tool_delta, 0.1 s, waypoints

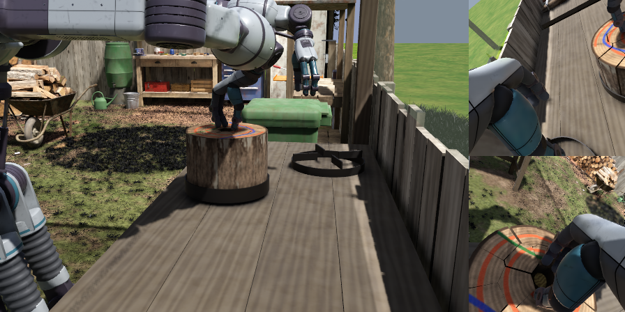R -23 275 1416, -3 100 2, -69 -4 72, 39, tips 21 28 153, 30 88 154, 5 85 154. L 229 198 1620, 0 100 0, -19 0 98, 85, tips 21 -5 153, 30 -110 155, 6 -111 155. Base. Camera 1344, 0 26 97, 100 1 0

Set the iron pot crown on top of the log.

R501501477501500500513t500493501i500507501m500510500 L500500500500500501499t500500500i500500500m500500500 B500500500
